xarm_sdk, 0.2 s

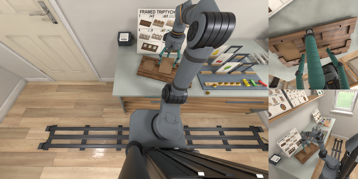R 510 -62 65, -2 -5 -100, 25 -97 5, 105. Base. Camera 4 171 565, 47 1 -89, 3 -100 0
arm.set_servo_cartesian([510.4, -61.9, 65.1, 177.2, 1.7, 14.7])
arm.set_gripper_position(696)
base.move(0.0, 0.0, 0.0)

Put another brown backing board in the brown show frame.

arm.set_servo_cartesian([511.2, -63.4, 51.9, 179.6, 0.4, 14.2])
arm.set_gripper_position(678)
base.move(0.0, -0.2, 0.0)
